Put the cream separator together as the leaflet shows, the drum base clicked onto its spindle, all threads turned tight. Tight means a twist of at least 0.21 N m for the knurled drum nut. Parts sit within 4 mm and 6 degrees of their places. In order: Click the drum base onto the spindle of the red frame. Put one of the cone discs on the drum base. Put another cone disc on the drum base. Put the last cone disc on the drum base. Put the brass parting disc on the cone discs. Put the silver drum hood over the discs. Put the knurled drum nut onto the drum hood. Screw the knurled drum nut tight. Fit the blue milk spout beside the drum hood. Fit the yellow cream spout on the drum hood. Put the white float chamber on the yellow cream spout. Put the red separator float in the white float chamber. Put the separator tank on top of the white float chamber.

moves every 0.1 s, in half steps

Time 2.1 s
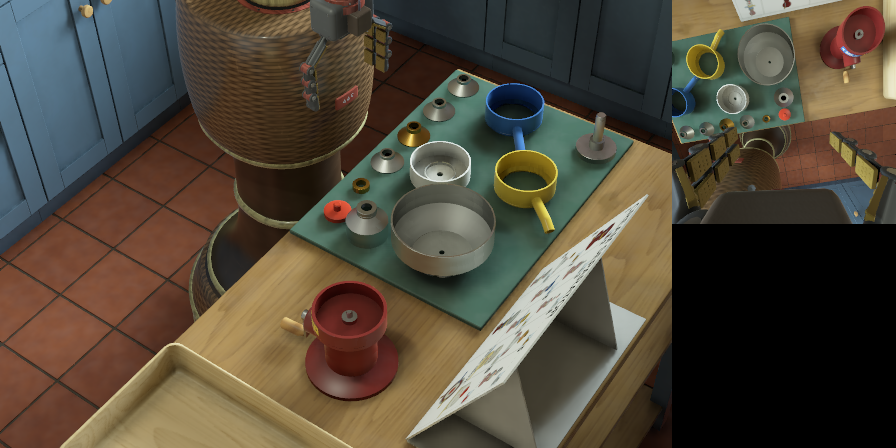C546 R494782601500600499429500429132e471652683

R499496502
R505490504
R514480507500500500460
R538480518500500500460
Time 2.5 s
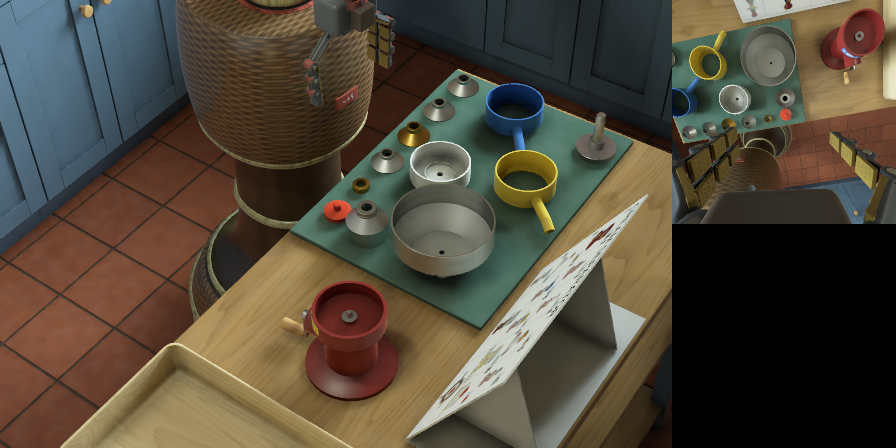C546 R496780602500600500429500430130e471651684

R564488528500500500460
R587504536500500500460
R597516537500500500460
R599526538501500498460
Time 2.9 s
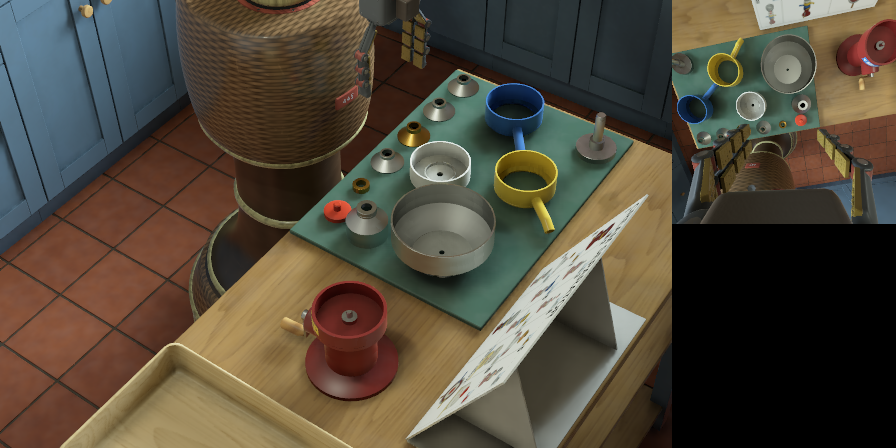C546 R515782609499600499429499430099e475651685

R599530538501500498460
R596532539501500498460
R596534539501500498460
R596536539501500498460
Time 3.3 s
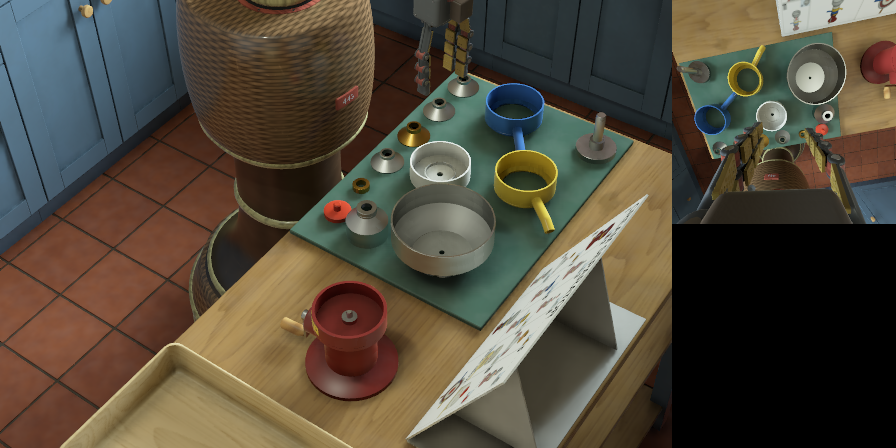C546 R536789617498600499429499430062e484654682

R595540538501498498468
R595540536
R595542536501500496500
R593542536
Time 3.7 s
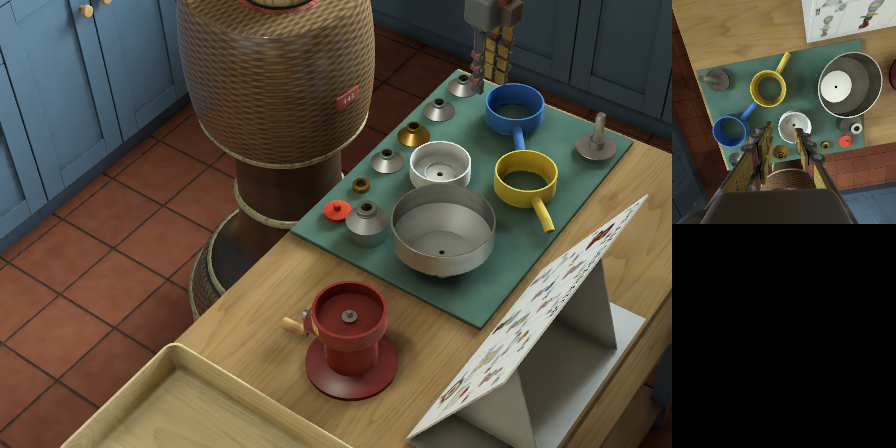C546 R557798624499600500429499430034e497659678

R593544536
R592544535
R592544535
R592546535
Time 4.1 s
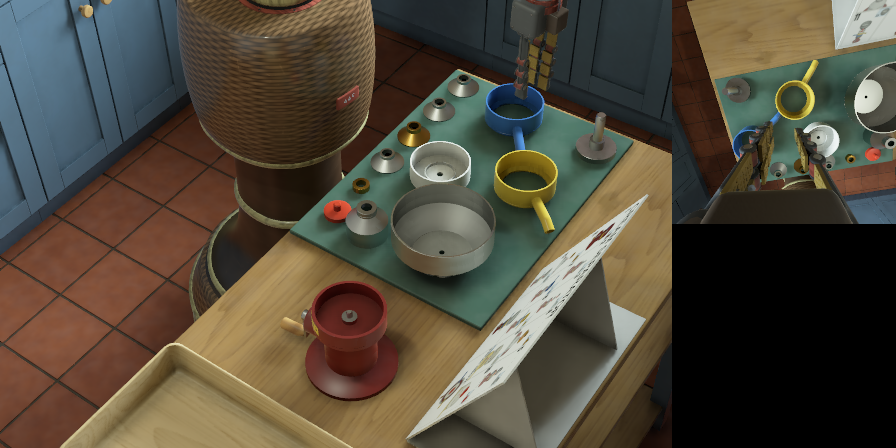C546 R577808632499600500429499430034e512666675

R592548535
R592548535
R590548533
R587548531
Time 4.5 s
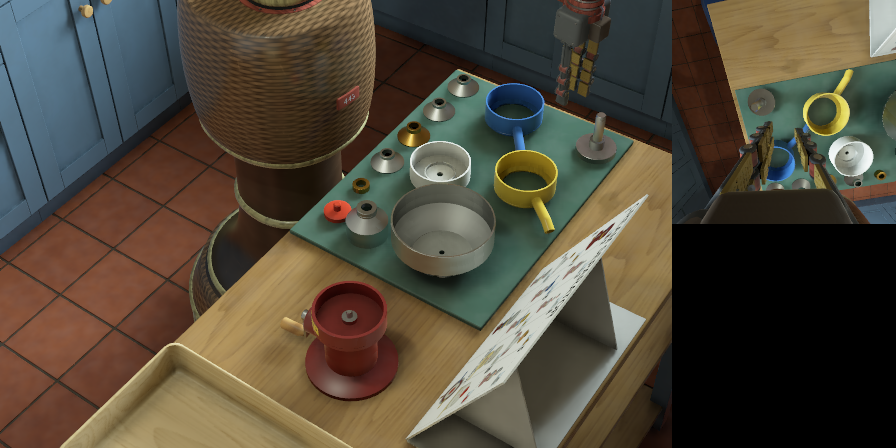C546 R597819639499600500429499430034e527676675

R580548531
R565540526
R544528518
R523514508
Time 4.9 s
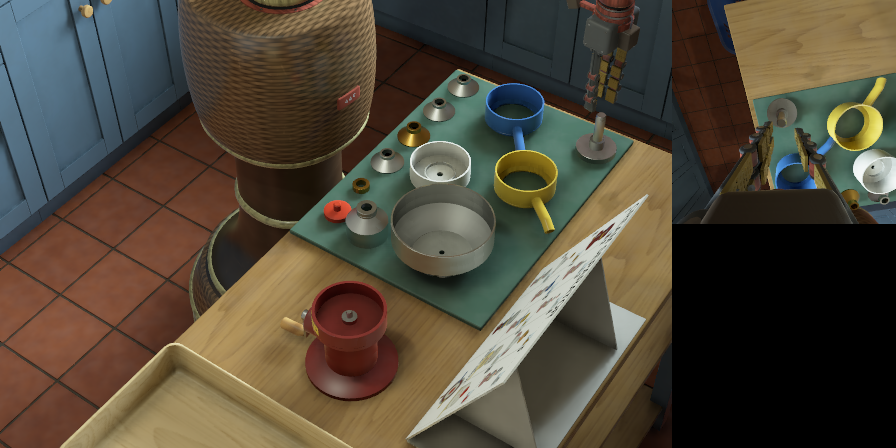C546 R610827644499600500429499430034e538686676

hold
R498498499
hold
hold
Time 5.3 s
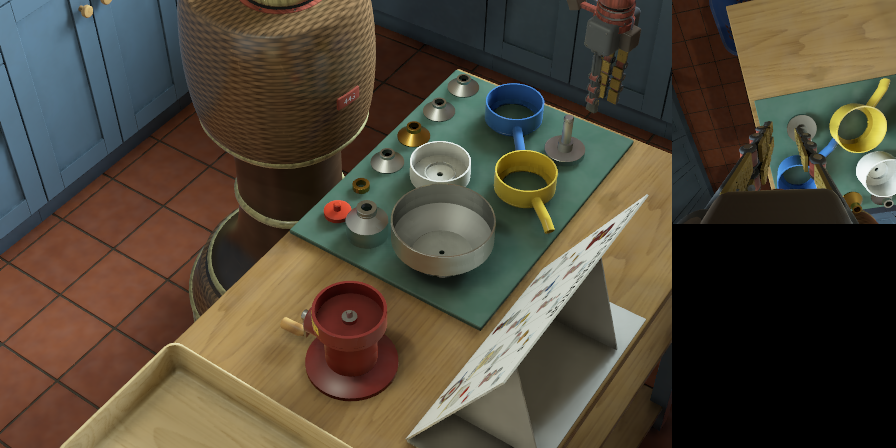C546 R610827644500600500429500430034e539687675

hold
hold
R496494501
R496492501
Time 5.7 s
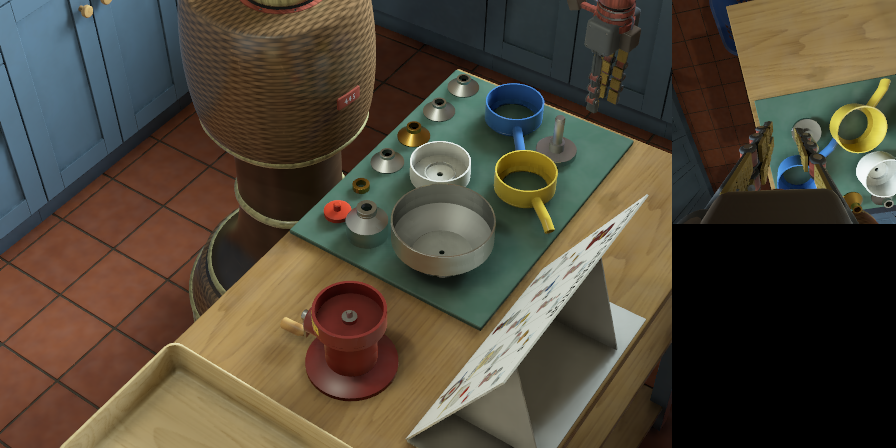C546 R610827644500600500429500430034e539686675

hold
hold
hold
R480498497
R462500495
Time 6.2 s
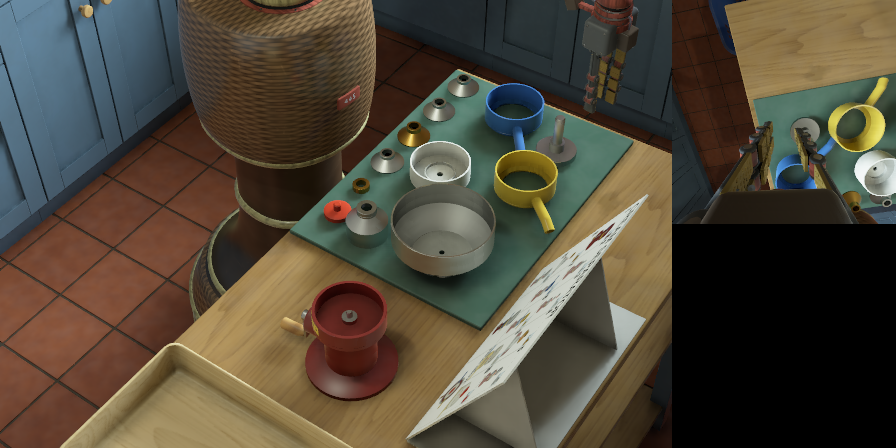C546 R608827644500600500429500430034e538686675

R441504493
R433508491
R434512489
R445516493
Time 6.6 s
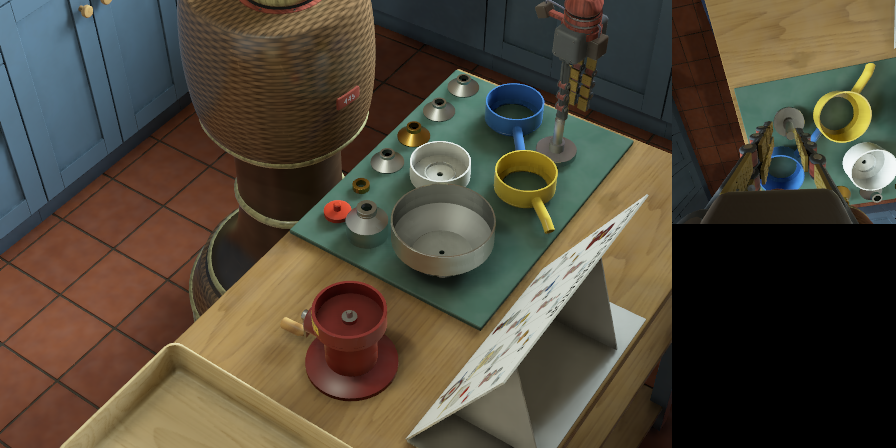C546 R595830642500600500429500430034e532682674

R467524497
R487534500
R496552499
R498562499
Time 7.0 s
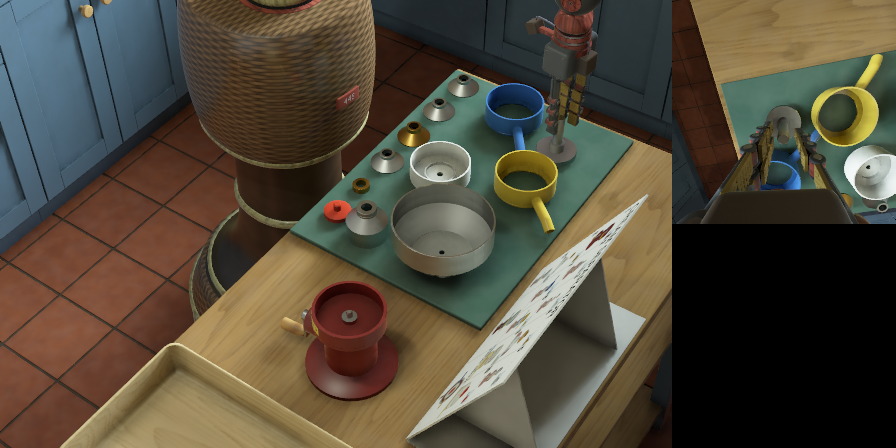C546 R592839641500600500429500430034e534686672

R496554501
R497536501498500499466
R497518501
hold
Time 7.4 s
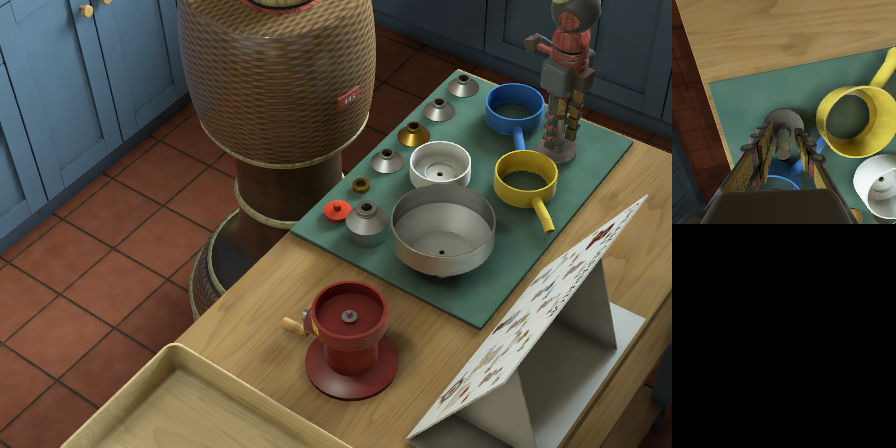C546 R592847642500600500429499430034e538692670

R498498499
hold
hold
hold
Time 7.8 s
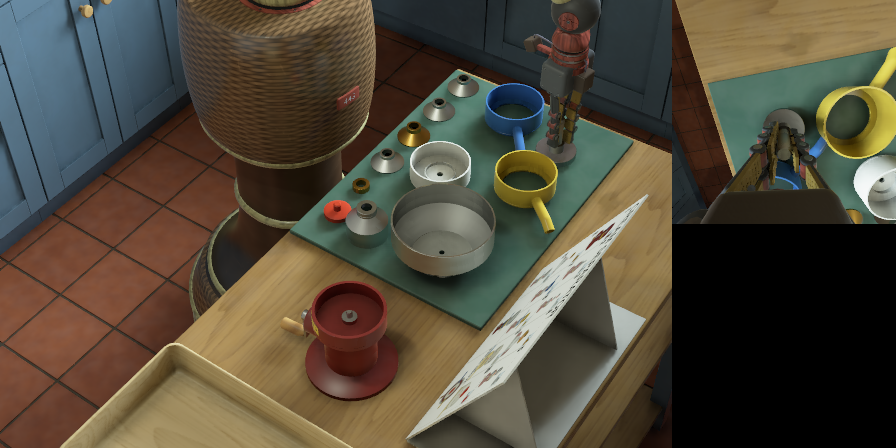C546 R592847642500600500429500430017e538692670

hold
hold
R497478501
R496454501
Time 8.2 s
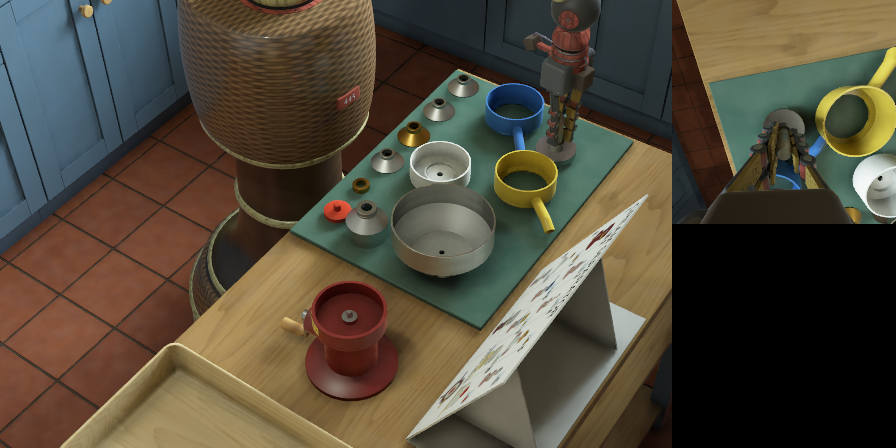C546 R592845642500600499429500430016e538691670

R495422496
R489402490
R476398472
R459406453
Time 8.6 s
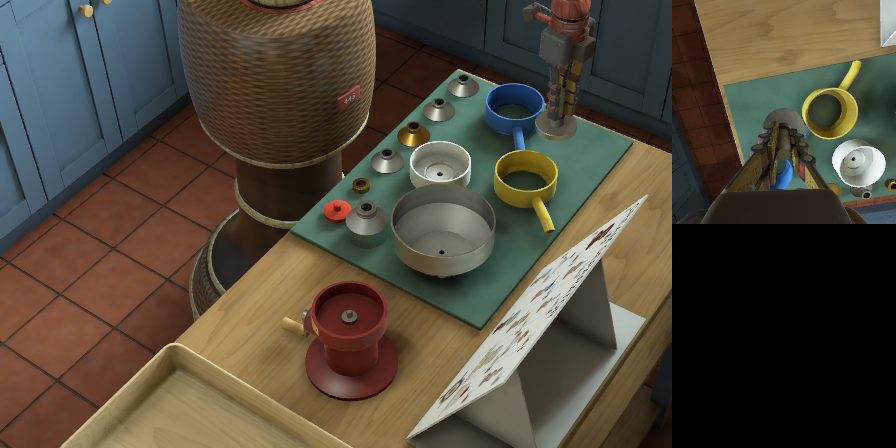C546 R589826638500600499429500429016e529680673

R445420435
R438432424
R432444418
R430452417
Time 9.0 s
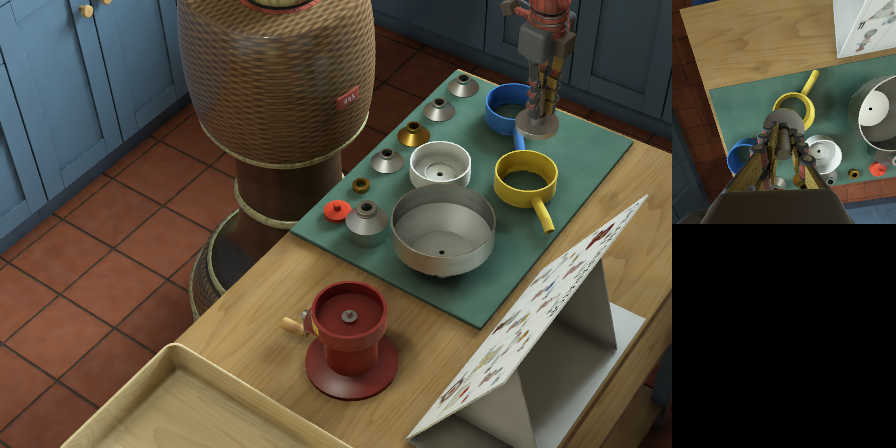C546 R576813622500600500429500430016e517672669

R428458417
R427462414
R426468411500500500500
R424472409
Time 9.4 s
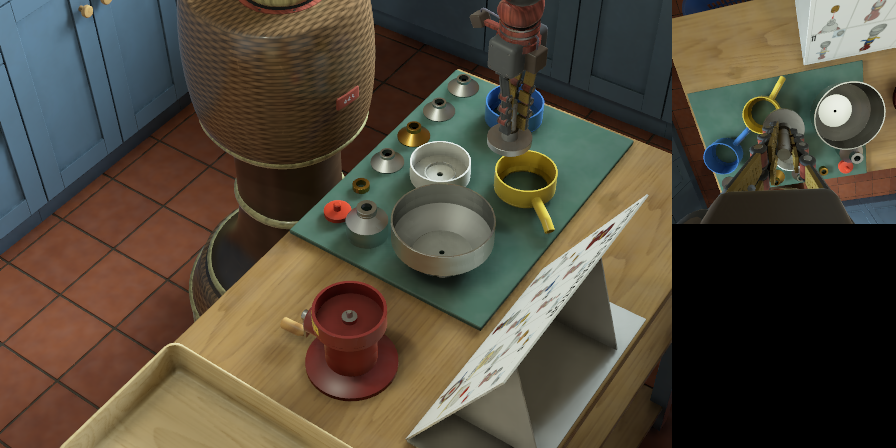C546 R561806604501600500429501429016e507669664

R424476411
R424478411499500502500
R424480411
R424482409
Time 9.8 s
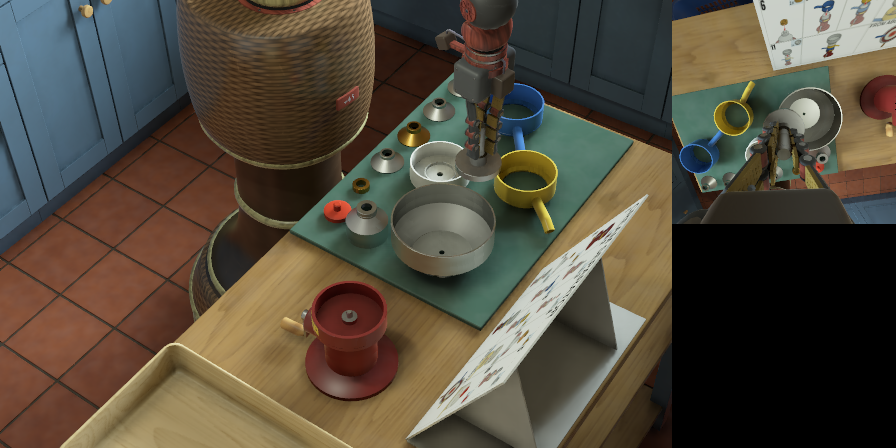C546 R545803585500600501429501429016e500669656

R424486411
R424490411
R426492411
R426494411
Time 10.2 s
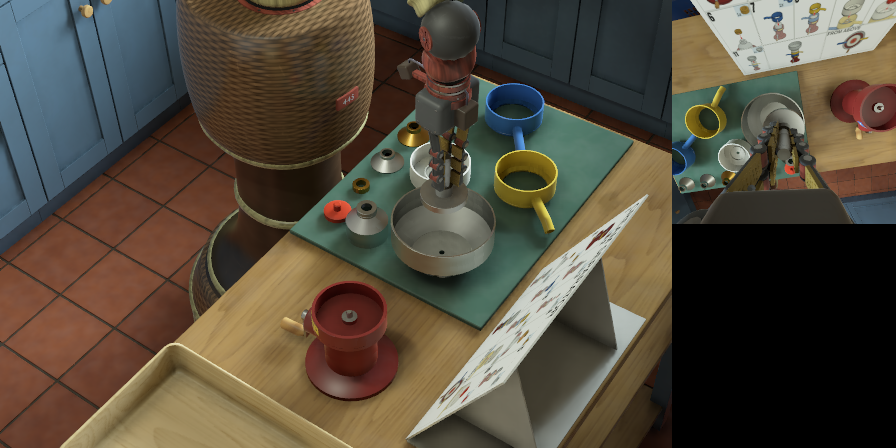C546 R530801566500600501429501429016e494673646

R426496411
R425500413
R427502414498500499500
R427506414
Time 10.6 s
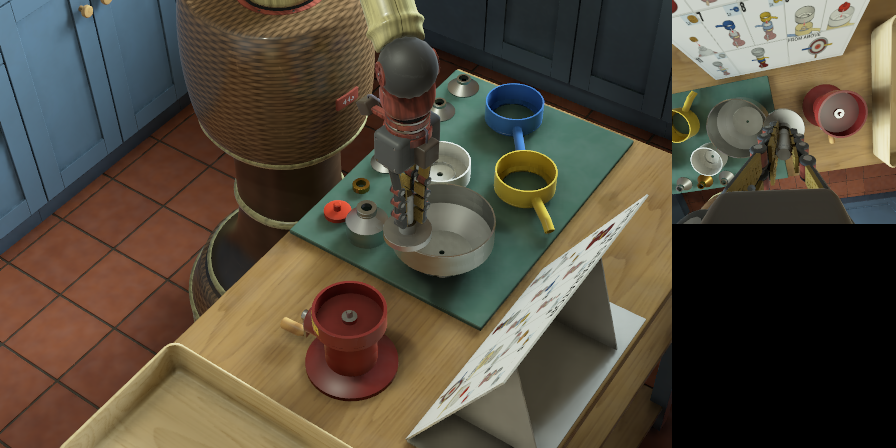C546 R514802547501600501429501430016e488679635

R427510414
R429514415
R432524422
R442530432
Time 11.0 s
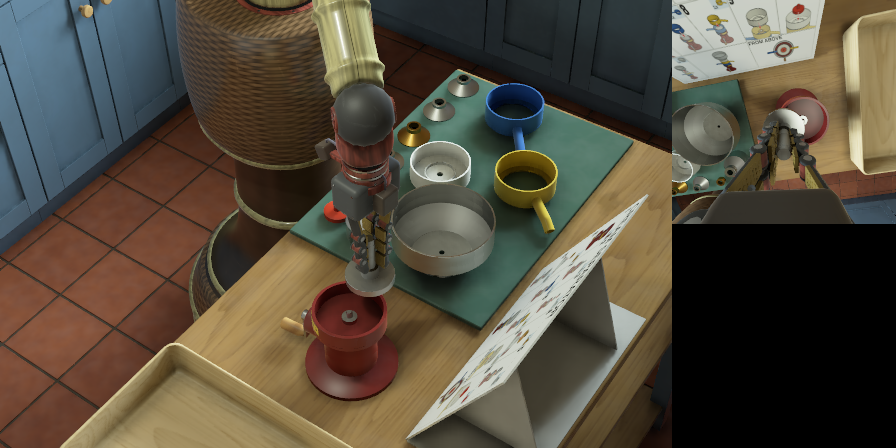C546 R499807529501600501429501430016e481689623

R458530451
R474524472
R491512490
hold
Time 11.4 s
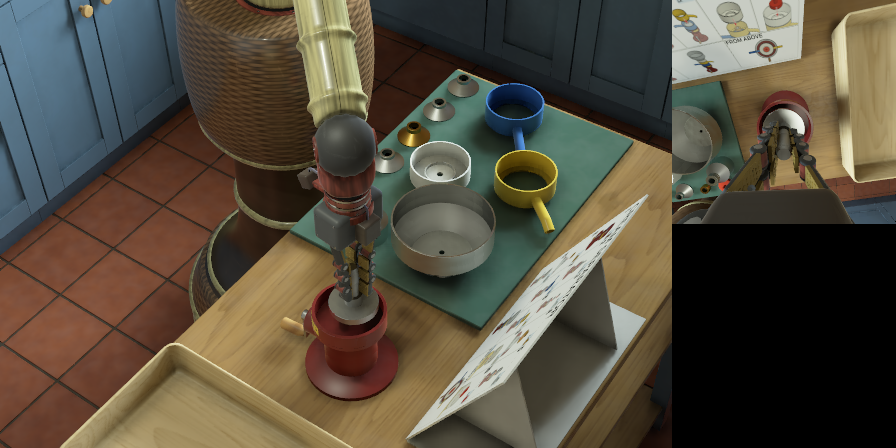C546 R494812523500600501429501430016e479697617

hold
hold
hold
hold
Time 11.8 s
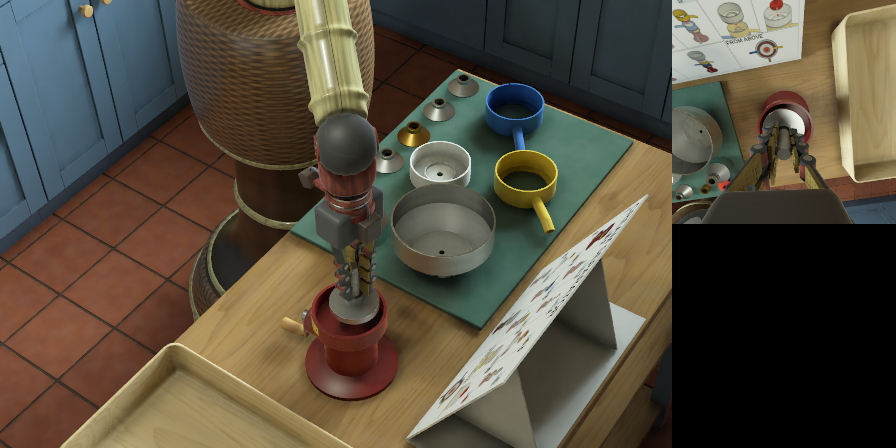C546 R494812523500600500429500430016e479697617

hold
R501492504
hold
R501494504
hold
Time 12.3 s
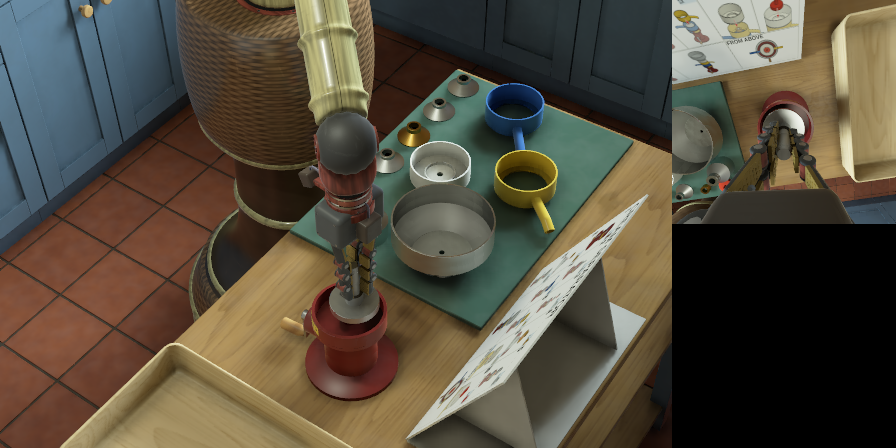C546 R494812523500600500429500430016e479696617

hold
R493498508
R485504512
R486514510
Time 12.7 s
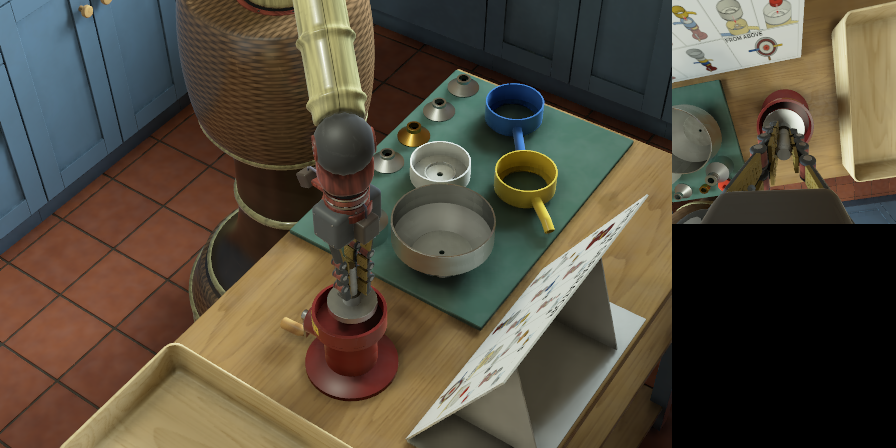C546 R493813524500600500429500429016e478696618

R494524506
R501526503
R501522503
R501514503
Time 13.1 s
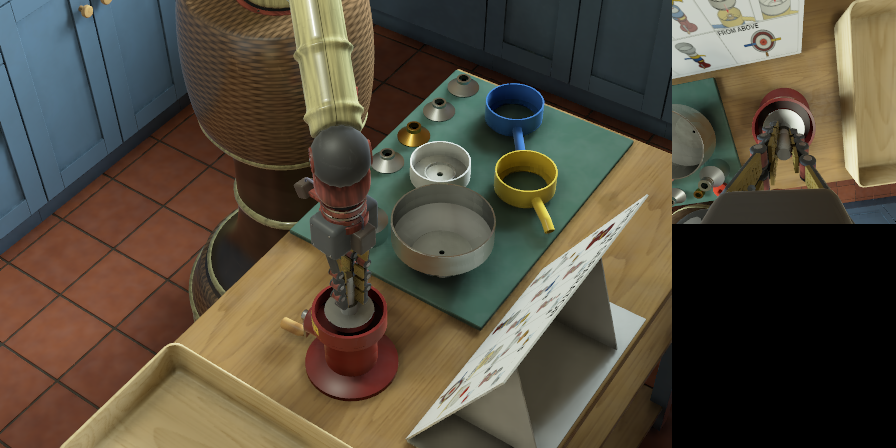C546 R492819524500600500429500430016e478699616

R500512506
R501514504
R501522504
R501532504
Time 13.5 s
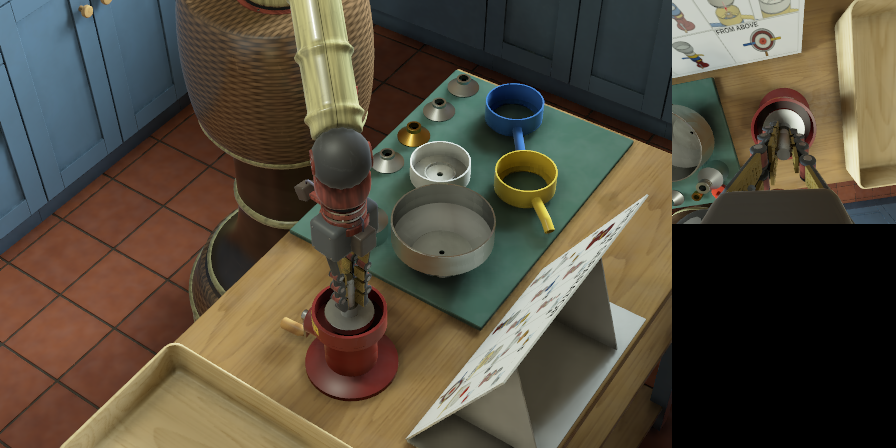C546 R492819524500600500429500430016e478700615

R501540504
R501546504
R501550504
R501552504
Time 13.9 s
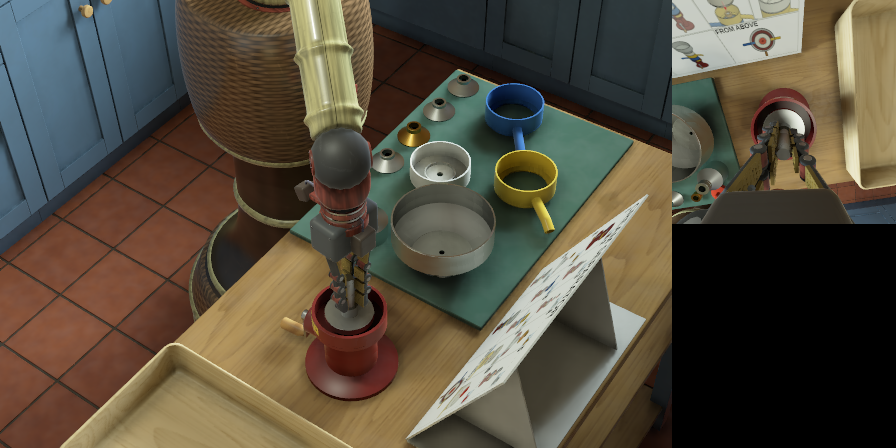C546 R492820524500600500429500430016e479702614

hold
hold
R501528504
R501506504
R501496504
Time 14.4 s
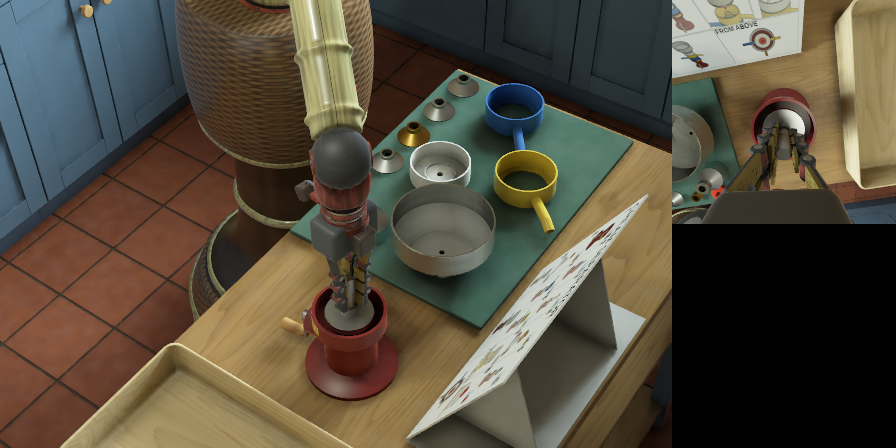C546 R492820524500600500429500430016e479701615

R501490504
R501488504
hold
hold
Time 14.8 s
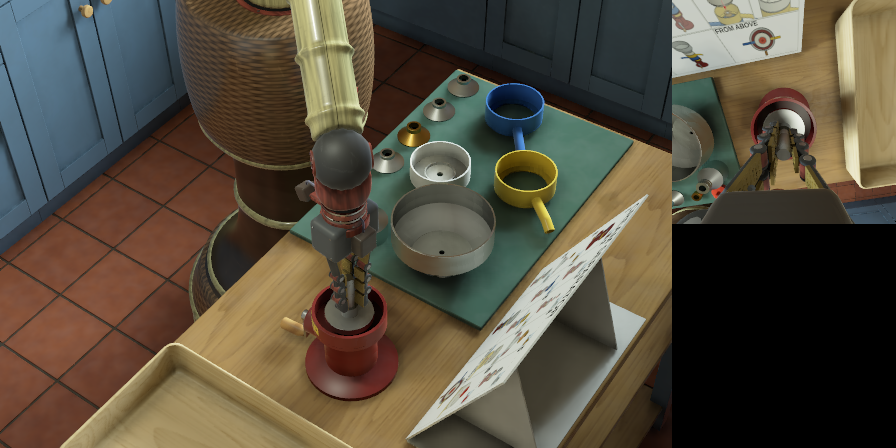C546 R492820524500600500429500430016e478699616

R501488504500500500516
hold
hold
hold
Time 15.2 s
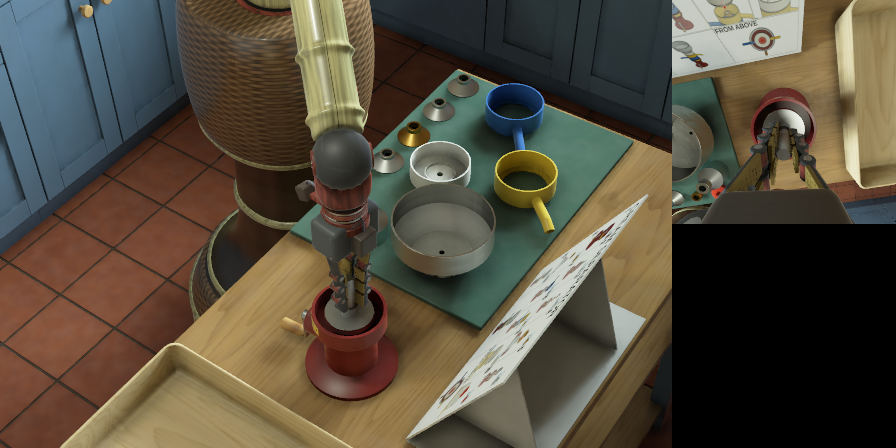C546 R492820524500600500429500430016e478699616

hold
hold
R499500502
hold
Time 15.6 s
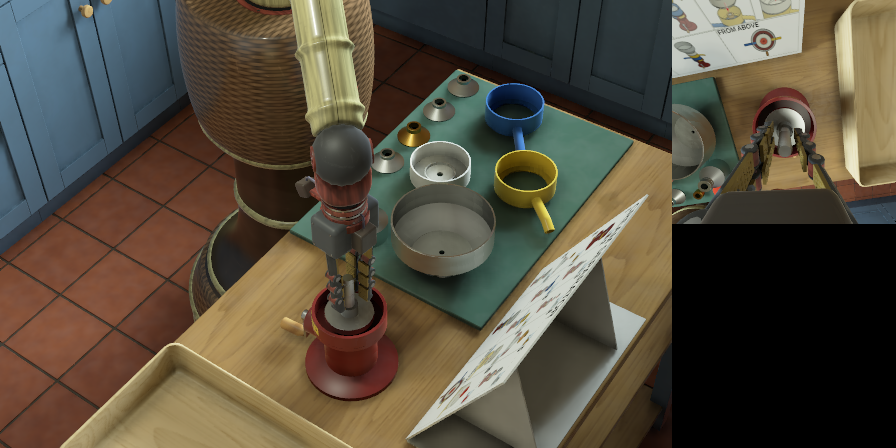C546 R492819525500600500429500430032e478699616

R499492502
R499476504
R500448506
R502418513
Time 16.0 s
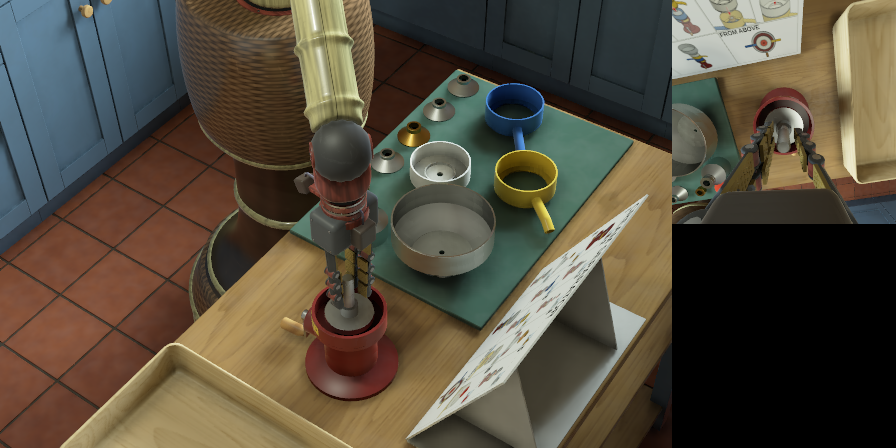C546 R492814525500600500429500430032e478696618

R506402530500500500512
R509404552
R513424577
R516450597
